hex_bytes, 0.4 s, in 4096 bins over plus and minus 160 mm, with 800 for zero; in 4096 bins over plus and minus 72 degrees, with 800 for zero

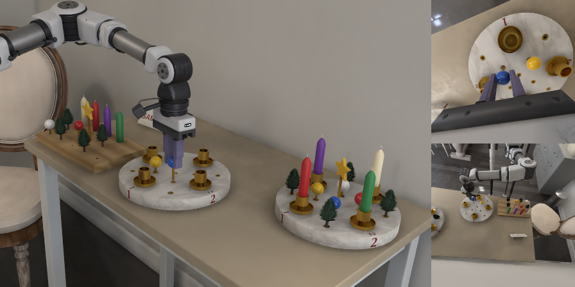R -78 488 1105, 1 100 -1, -62 1 78, 28. Base. Camera 575, 2 37 93, 100 -5 0

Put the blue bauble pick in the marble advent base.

8027FF878800800800FF5800800800
